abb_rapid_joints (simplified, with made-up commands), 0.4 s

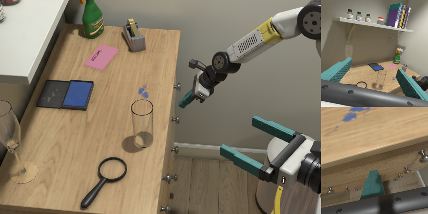R joints 10 34 2 107 28 9 125, 710 -201 131, 52 15 -84, 28 -96 0, 0. L joints 19 -43 -17 133 66 47 84, 392 256 590, 95 -28 -13, -29 -95 -8, 110. Camera 290 881 1312, 30 -63 -72, -91 -42 -1
T_ROB_R: MoveAbsJ [10.4,33.6,2.0,107.3,28.5,9.3,125.0], v10, fine, tool0;
T_ROB_R: g_MoveTo 0.0;
T_ROB_L: MoveAbsJ [19.2,-43.1,-17.2,133.1,66.3,47.2,83.5], v10, fine, tool0;
T_ROB_L: g_MoveTo 110.0;

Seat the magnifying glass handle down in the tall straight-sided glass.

T_ROB_R: MoveAbsJ [24.5,26.7,9.8,112.3,24.4,12.4,121.6], v300, fine, tool0;
T_ROB_R: g_MoveTo 60.6;
T_ROB_L: MoveAbsJ [16.7,-23.8,-11.2,119.7,54.1,50.3,80.9], v300, fine, tool0;
